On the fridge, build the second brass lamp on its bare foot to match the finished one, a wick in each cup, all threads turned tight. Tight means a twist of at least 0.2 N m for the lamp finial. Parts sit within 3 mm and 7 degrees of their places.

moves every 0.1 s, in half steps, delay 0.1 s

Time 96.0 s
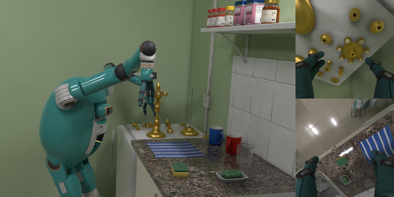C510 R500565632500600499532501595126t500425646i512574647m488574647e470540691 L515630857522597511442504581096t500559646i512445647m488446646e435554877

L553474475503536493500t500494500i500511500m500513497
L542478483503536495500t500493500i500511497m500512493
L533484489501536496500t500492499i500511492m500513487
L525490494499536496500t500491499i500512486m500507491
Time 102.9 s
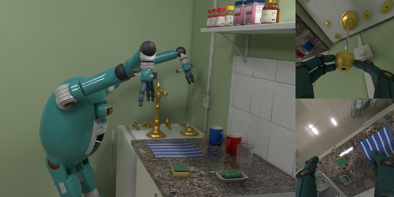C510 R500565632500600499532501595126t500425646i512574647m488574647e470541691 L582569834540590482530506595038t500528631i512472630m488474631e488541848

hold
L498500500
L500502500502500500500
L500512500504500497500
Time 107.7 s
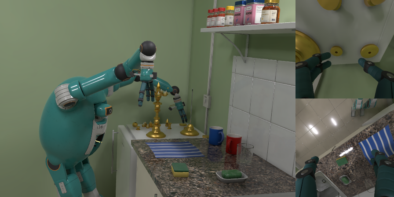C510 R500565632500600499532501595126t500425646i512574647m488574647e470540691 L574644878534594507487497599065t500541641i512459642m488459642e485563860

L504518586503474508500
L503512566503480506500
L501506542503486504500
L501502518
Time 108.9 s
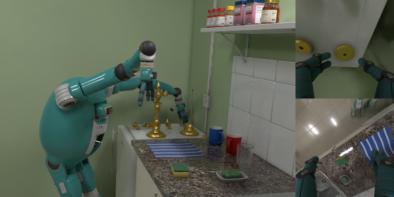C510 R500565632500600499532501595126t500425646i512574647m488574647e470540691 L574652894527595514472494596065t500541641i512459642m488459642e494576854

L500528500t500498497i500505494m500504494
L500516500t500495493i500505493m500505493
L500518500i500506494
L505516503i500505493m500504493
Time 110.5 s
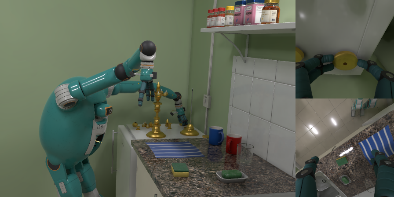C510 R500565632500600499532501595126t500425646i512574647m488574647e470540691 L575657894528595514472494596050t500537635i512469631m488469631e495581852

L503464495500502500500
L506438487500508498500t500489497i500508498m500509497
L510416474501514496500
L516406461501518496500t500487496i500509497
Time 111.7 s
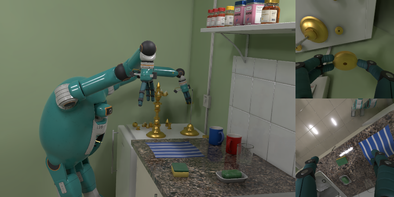C510 R500565632500600499532501595126t500425646i512574647m488574647e470540691 L581605870536593502507495600049t500536634i512470631m488469631e487552855

L495408456500516500500
L495410454500518500500t500482493i500513495m500514494
L496410448500518500500
L497416442500520500500t500481493i500514495m500515494
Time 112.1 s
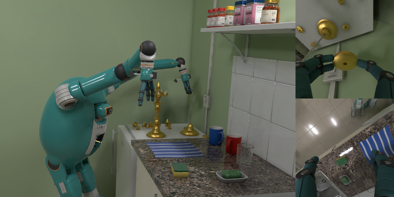C510 R500565632500600499532501595126t500425646i512574647m488574647e470540691 L580585860536593498520495598049t500536634i512469631m488469631e487546852

L499424433500524498500
L502434425500528498500t500480493i500515494m500516493
L505444416498530498500
L504456422498526498500t500478492i500516494m500517493
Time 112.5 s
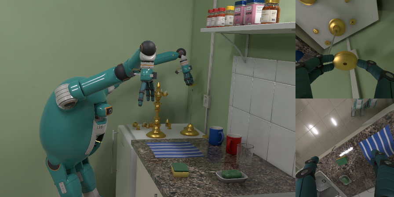C510 R500565632500600499532501595126t500425646i512574647m488574647e470540691 L581570843536593490539495592049t500536634i512469631m488469631e489541846

L502470439500522498500e507484479
L502482461500514498500e504486485
L501492484t500477491i500517493m500518492
hold
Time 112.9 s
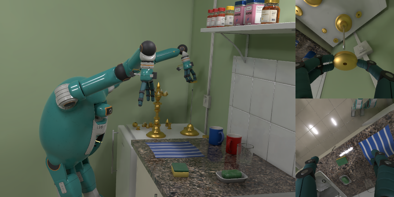C510 R500565632500600499532501595126t500425646i512574647m488574647e470540691 L581566834536592486549495587049t500535634i512469631m488469631e490538843

Lt500476491i500518493m500519492
hold
L498506500498502500500t500475490i500519492m500520491
L498520502496502503500
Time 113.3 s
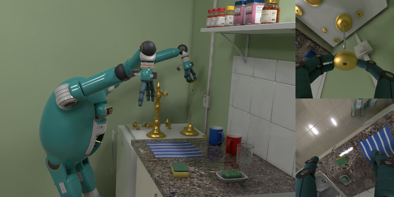C510 R500565632500600499532501595126t500425646i512574647m488574647e470540691 L581566834536592485549495587049t500535634i512469631m488469631e490539843

L498532502494500503500
L500536500492500503500
L498534500
L498528502
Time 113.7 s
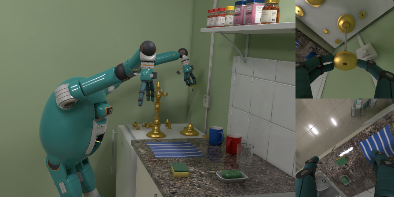C510 R500565632500600499532501595126t500425646i512574647m488574647e470540691 L581574834533592481549500587049t500535634i512469631m488469631e490542846

L498522500
L498522500
L500526500
L500532500
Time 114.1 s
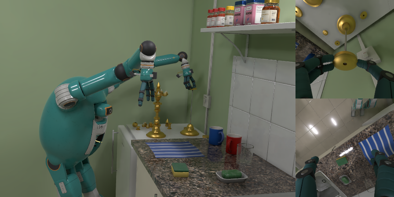C510 R500565632500600499532501595126t500425646i512574647m488574647e470540691 L581580834533592481549500587049t500535634i512469631m488469631e489544849

L500540500498500500500
L498552500
L500564500500500500500
L500576500
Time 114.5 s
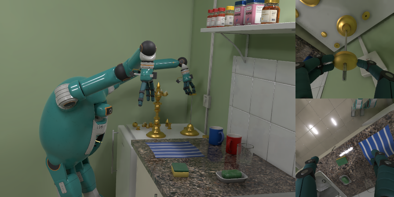C510 R500565632500600499532501595126t500425646i512574647m488574647e470540691 L581592834533592480549501587049t500535634i512469631m488469631e488548852

L498584500
L498586500
L498586500e503516508
L500586500
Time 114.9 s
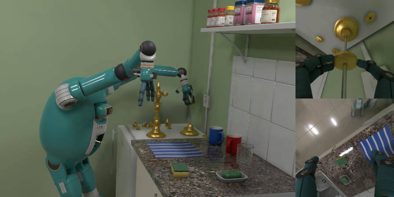C510 R500565632500600499532501595126t500425646i512574647m488574647e470540691 L580611834533592480549501587049t500535634i512469631m488469631e487552855

L500584500
L498586500
L500578500
L498568500
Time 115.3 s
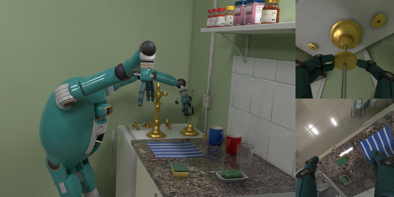C510 R500565632500600499532501595126t500425646i512574647m488574647e470540691 L580630834533592480550501587049t500535634i512469631m488469631e489558855

L498550500
L500532500
L500518500t500487497i500510497m500511496
L500510500t500500501i500501500m500501500
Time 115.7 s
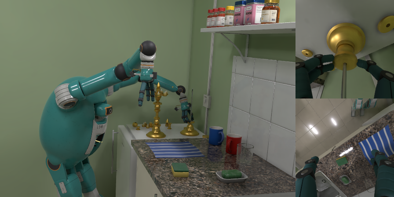C510 R500565632500600499532501595126t500425646i512574647m488574647e470540691 L580639834533592480550501587049t500535634i512469631m488469631e491561854

L498504500t500501501i500499500m500498502
Lt500503504i500497502m500497505
Lt500503505i500496504m500495507
Lt500507508i500494510m500496508
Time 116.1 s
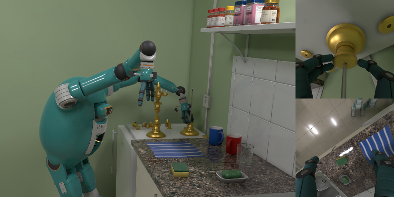C510 R500565632500600499532501595126t500425646i512574647m488574647e470540691 L580639834533592480550501587056t500539638i512467633m488465636e491561854

Lt500504506m500494507
Lt500502502i500494507
L500500500t500501500m500497502
Lt500499499i500498502
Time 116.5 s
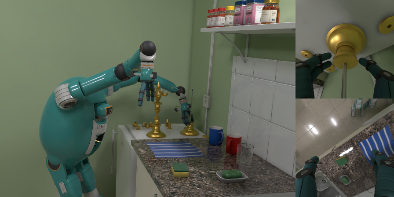C510 R500565632500600499532501595126t500425646i512574647m488574647e470540691 L580639834533592480550501587067t500543643i512459642m488459643e491561854

Lt500499499
L489494506
L474486512
L463474522
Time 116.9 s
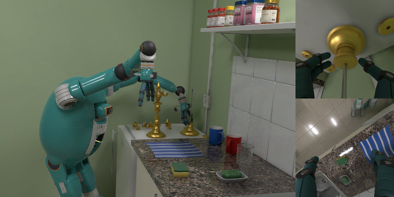C510 R500565632500600499532501595126t500425646i512574647m488574647e470540691 L577638836533592480550501587066t500542642i512459643m488459643e488560857

L455466525
L466462518
L483466509
L494480503
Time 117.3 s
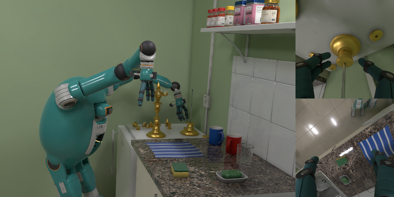C510 R499565632500600499532501595126t500425646i512574647m488574647e470540691 L571630840533592480550501587066t500542642i512459643m488459643e480556862

hold
L500498500
hold
hold
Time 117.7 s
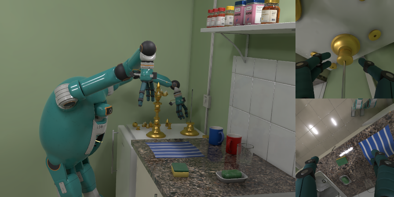C510 R500565632500600499532501595126t500425646i512574647m488574647e470540691 L570629840533592480550501587066t500542642i512459643m488459643e480556862

hold
Lt500501500i500499500m500499500
Lt500508503i500493503m500492503
Lt500519505i500483505m500481505
Lt500525505i500473504m500472504
Lt500525501i500475501m500475501
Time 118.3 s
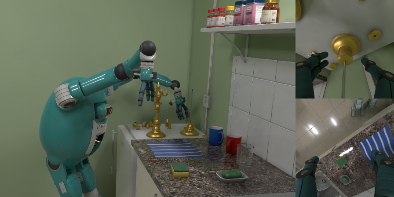C510 R500565632500600499532501595126t500425646i512574647m488574647e470540691 L570629840533592480550501587099t500559647i512443648m488442647e480556862

Li500483499m500484499
Lt500509498i500493499
hold
Lt500501499
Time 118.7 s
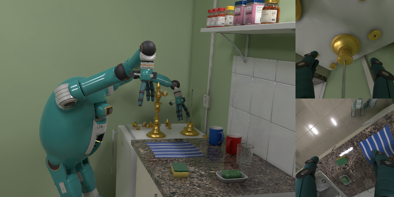C510 R500565632500600499532501595126t500425646i512574647m488574647e470540691 L570629840533592480550501587126t500575646i512426647m488426646e480556862

L494502503500504500500t500493500i500507500m500508500
L483510507500512500500t500488500i500512500m500513500
L469516509500520500500t500488500i500511500m500512500
L456522513500528498500t500490500i500511500m500511500
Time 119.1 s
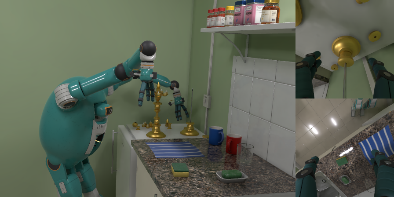C510 R500565632500600499532501595126t500425646i512574647m488574647e470540691 L567631841531592478557501582111t500565646i512437647m488437647e477556864

L448524517500532498500t500493500i500511500m500512500
L444526517500534500500t500495500i500511500m500512500
L444522515498534500500t500495500i500511500m500512500
L442516517498534498500t500494500i500511500m500512500
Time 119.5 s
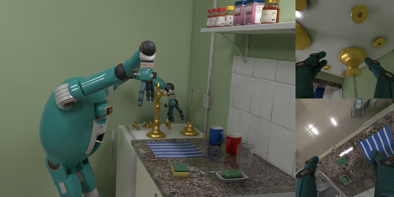C510 R500565632500600499532501595126t500425646i512574647m488574647e470540691 L554636844525592470576500566090t500557646i512449647m488450647e470557869

L436510518500534498500t500492500i500511500m500512500
L430502519500534500500t500491500i500511500m500512500
L426494520498534500500t500491500i500511500m500505500
L420484521498534500500t500491500i500505500m500505500e440494518
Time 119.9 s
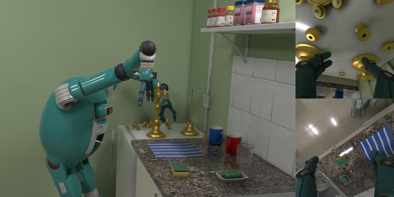C510 R500565632500600499532501595126t500425646i512574647m488574647e470540691 L539637849518592464590500544068t500548646i512462647m488463647e460555873

L416476522500534502500t500491500i500505500m500504500e432500519
L414470520500532500500t500491500
L412472522500532500500t500499499i500503499
L415484524500534502500t500488498i500512498m500511498
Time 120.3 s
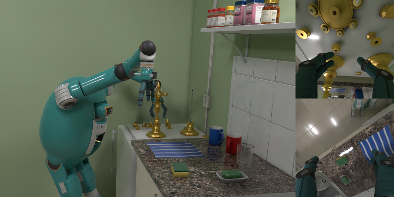C510 R499565632500600499532501595126t500425646i512574647m488574647e470540691 L520631854509592461598499520055t500538646i512466647m488466647e444555877

L419494523498536502500t500496500i500501500m500501500
L423508523498534500500t500487498i500508499m500508499
L425520524500534500500t500501501i500495501m500495501e458506501
L427530524500534500500e466508501
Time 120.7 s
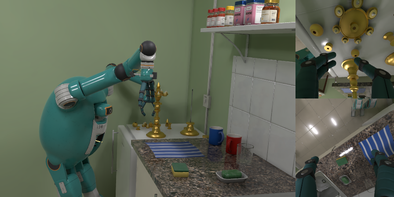C510 R500565632500600499532501595126t500425646i512574647m488574647e470540691 L502632859498592460600500494040t500529645i512472646m488472646e433555877

L429538526500534502500t500505501e472506501
L431542525500534502500e476504500
L437542522500532500500
L450532518500524500500
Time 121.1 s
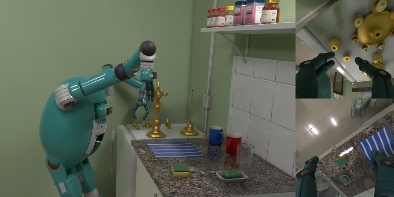C510 R500565632500600499532501595126t500425646i512574647m488574647e470541691 L487641865488592462595500469050t500534646i512467647m488467647e427556878

L467522511500516500500
L485510506e502492498
Le504492499
hold
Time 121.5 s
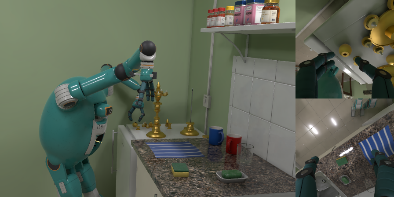C510 R500565632500600499532501595126t500425646i512574647m488574647e470540691 L482644866485592463593500462050t500534646i512467647m488467647e427555877

hold
L502526500e522492498
L502548500e536492498
L500542500
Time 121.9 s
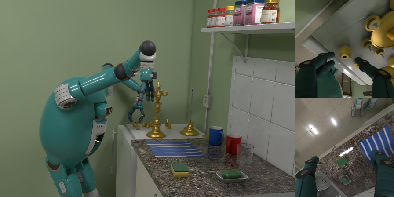C510 R500565632500600499532501595126t500425646i512574647m488574647e470541691 L483649866485592463593500462050t500534646i512467647m488467647e431554877

L500526500
hold
hold
L500500500
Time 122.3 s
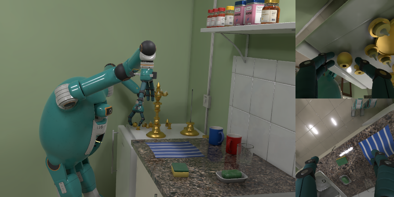C510 R500565632500600499532501595126t500425646i512574647m488574647e470540691 L482653866485592463593500462050t500534646i512467647m488467647e433554877

Lt500495500i500505500m500505500
hold
Lt500495500i500505500m500505500
Lt500495500i500506500m500505500
Lt500495500i500506500m500505500
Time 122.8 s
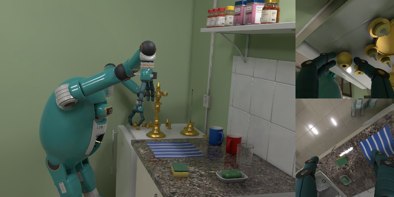C510 R500565632500600499532501595126t500425646i512574647m488574647e470541691 L483653866485592463593500462041t500530646i512472647m488472647e433554877

Lt500495500i500506500m500505500
Lt500499500i500506500m500505500
Li500501500m500506500
Lt500494499i500504499m500504499
Lt500488497i500507498m500506498
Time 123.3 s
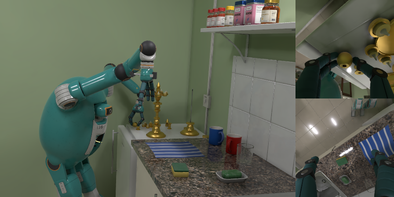C510 R500565632500600499532501595126t500425646i512574647m488574647e470541691 L483653866485592463593500462032t500526646i512477647m488477647e433554877

Lt500484495i500510497m500509497
Lm500509497
Lt500485495i500512496m500511496
hold
Lm500511497
hold
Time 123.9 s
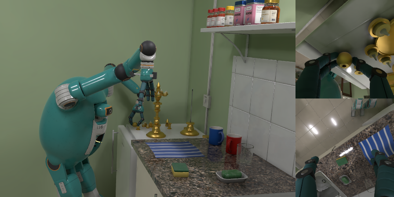C510 R500565632500600499532501595126t500425646i512574647m488574647e470541691 L483653866485592463593500462031t500525646i512477647m488477647e433554877

L500500500
L504488499
L512464496500496500500
L529442489500486500500
L550430484500476500500
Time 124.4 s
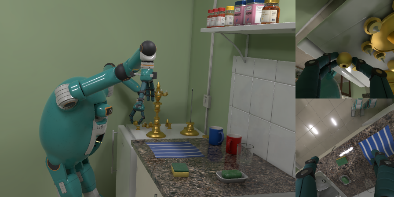C510 R500565632500600499532501595126t500425646i512574647m488574647e470541691 L486646865487592462594500467031t500525646i512477647m488477647e431553877

L566430481500470500500e506498501
L573434478500468500500e514500502
L575436476500466500500e522498500
L575438476500464500500e526498500
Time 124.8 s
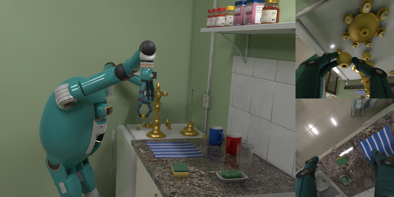C510 R500565632500600499532501595126t500425646i512574647m488574647e470540691 L501631860496592461600500491031t500525645i512477647m488477647e434552877

L577436475500464500500
L575436476498466500500
L573438476498466500500
L573436476500464500500
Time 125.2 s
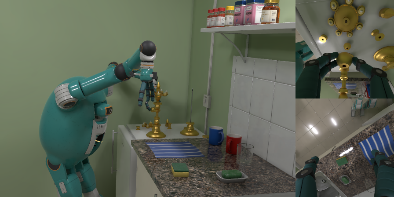C510 R500565632500600499532501595126t500425646i512574647m488574647e470540691 L519617855507592460598500517031t500525645i512477647m488477647e441551876

L573434476500464498500
L573434476500466498500
L573434476500466500500
L573434476500464500500
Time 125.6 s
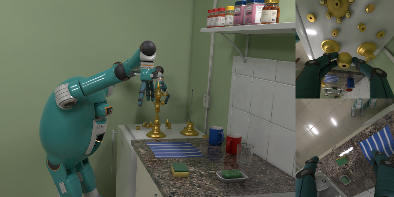C510 R500565632500600499532501595126t500425646i512574647m488574647e470540691 L535603849517592464590500543031t500525645i512477647m488477647e450551874

L575434476500464500500
L575434476500464500500
L573434474500464498500
L573434474500466498500
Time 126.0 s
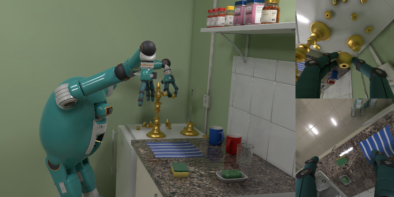C510 R500565632500600499532501595126t500425646i512574647m488574647e470540691 L552589844527591470575500566031t500525645i512477647m488477647e464552870

L575436476500466500500
L575436476502464500500e577490451
L575436474502464500500
L575432474502466498500
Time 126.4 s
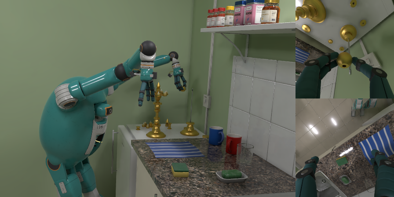C510 R500565632500600499532501595126t500425646i512574647m488574647e470541691 L569574838534592478555500583031t500525646i512477647m488477647e481550859

L567442477500470498500
L552456482500476498500
L533474489502484500500
L514488496
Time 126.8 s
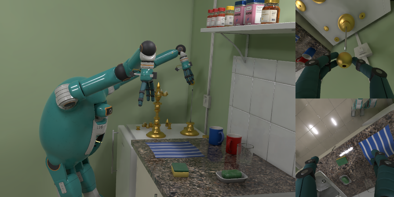C510 R500565632500600499532501595126t500425646i512574647m488574647e470541691 L581565834537591485539499592031t500525645i512477647m488477647e492546845

hold
hold
hold
L498512500
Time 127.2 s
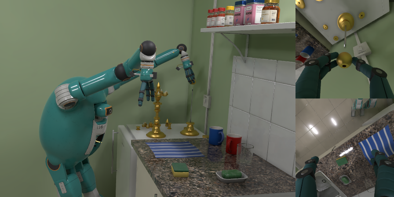C510 R500565632500600499532501595126t500425646i512574647m488574647e470541691 L581564834538591485539499592031t500525645i512477647m488477647e493545845

L498524500
L498528502
L498528502
L500526502
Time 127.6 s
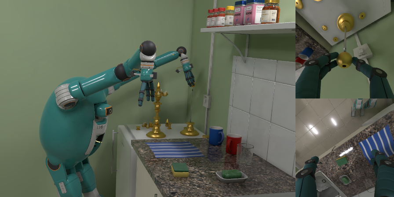C510 R500565632500600499532501595126t500425646i512574647m488574647e470541691 L581571835538591485539499592031t500525645i512477647m488477647e491548849

L500524500
L500524498
L498528500
L498536500
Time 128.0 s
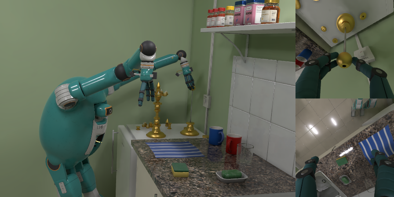C510 R500565632500600499532501595126t500425646i512574647m488574647e470541691 L581577834538591485539499592031t500525645i512477647m488477647e490551851

L498548500
L500564500
L500578500
L500586500
